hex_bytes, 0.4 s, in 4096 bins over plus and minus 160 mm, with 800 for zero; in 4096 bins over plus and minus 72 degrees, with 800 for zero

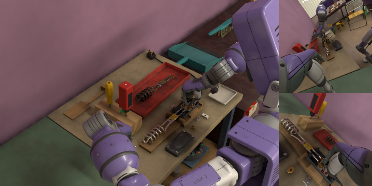R 231 1022 1157, 0 100 0, -91 0 42, 0, tips 10 40 121, 17 57 125, 6 44 68, -10 41 62. L -36 943 830, -1 100 1, -49 0 -87, 66, tips 15 8 124, 16 -102 125, 6 -43 74, -10 -40 66. Base. Camera 1926, 1 64 77, 100 -2 0

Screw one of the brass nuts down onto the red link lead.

800800800800800800DC180980680B7FF8238008008058278017F581D80080080080080080050B800800800800800800800800800800800800800800800
